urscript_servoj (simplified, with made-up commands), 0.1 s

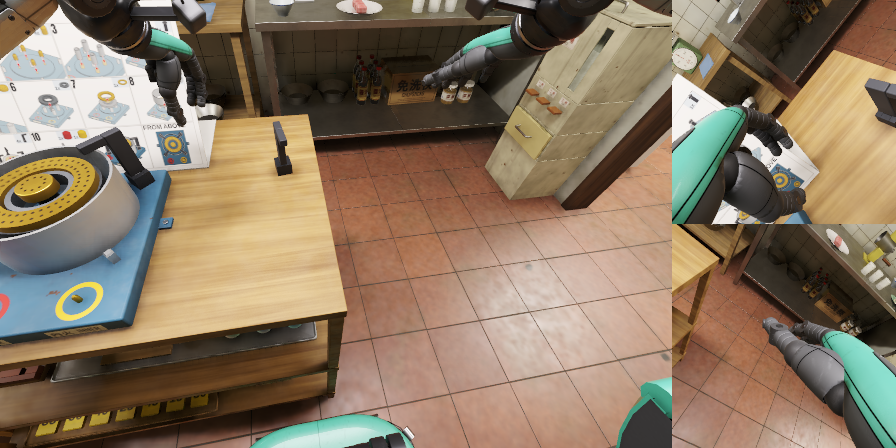R joints 121 71 -103 109 77 -67 40, 548 -299 178, -1 1 -100, 100 0 -1, 27, tips 68 88 87, 31 126 112, 6 134 118, -20 126 113, -45 107 98. L joints 85 37 -60 89 55 -80 28, 634 147 164, 3 8 -100, -97 26 0, 44, tips 15 -17 124, 24 -76 125, 6 -76 125, -10 -40 63, -22 -39 58. Torso joints 220. Base. Head -10 42. Camera 146 -14 424, 62 -13 -78, -17 -99 3
right: servoj([2.1109, 1.2461, -1.7902, 1.8963, 1.3418, -1.1647, 0.7049])
right: rq_move(184)
right: set_thumb([0.068, 0.088, 0.087])
right: set_index([0.031, 0.126, 0.112])
right: set_middle([0.006, 0.134, 0.118])
right: set_ring([-0.020, 0.126, 0.113])
right: set_little([-0.045, 0.107, 0.098])
left: servoj([1.4779, 0.6467, -1.0513, 1.5499, 0.9609, -1.3998, 0.4839])
left: rq_move(138)
left: set_thumb([0.015, -0.017, 0.124])
left: set_index([0.024, -0.076, 0.125])
left: set_middle([0.006, -0.076, 0.125])
left: set_ring([-0.010, -0.040, 0.063])
left: set_little([-0.022, -0.039, 0.058])
set_torso([0.220])
set_base([0.000, 0.000, 0.0000])
set_head([-0.1705, 0.7413])

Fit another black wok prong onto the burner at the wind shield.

right: set_middle([0.005, 0.134, 0.119])
right: set_ring([-0.020, 0.126, 0.114])
left: servoj([1.4681, 0.5685, -1.0159, 1.4284, 1.1428, -1.3015, 0.1174])
left: set_thumb([0.015, -0.018, 0.124])
left: set_middle([0.006, -0.077, 0.125])
left: set_ring([-0.010, -0.040, 0.065])
left: set_little([-0.021, -0.039, 0.059])
set_base([0.000, 0.000, 0.0001])
